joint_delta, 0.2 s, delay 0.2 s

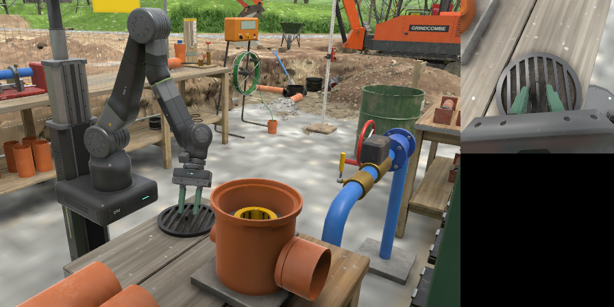R joints -15 35 118 -57 36 129, 480 -37 36, 21 -45 -87, -90 -43 0, 34. Torso joints 387. Base. Camera 1155 -741 577, -56 75 -35, 80 60 1

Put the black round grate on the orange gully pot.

R501509503486494516466
